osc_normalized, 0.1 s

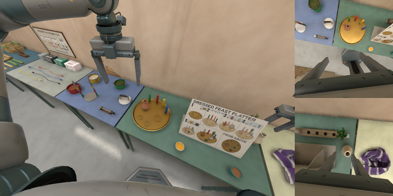R 466 -694 182, 2 0 -100, -39 -92 -1, 61. L 455 146 471, 0 0 -100, 0 -100 0, 128. Base. Camera 133 5 739, 66 7 -75, 10 -99 0

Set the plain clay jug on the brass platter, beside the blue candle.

[-0.020, -0.015, -0.055, 0.000, 0.000, 0.000, 0.05, 0.000, 0.000, 0.000, 0.000, 0.000, 0.000, -1.00, 0.000, 0.000, 0.000]
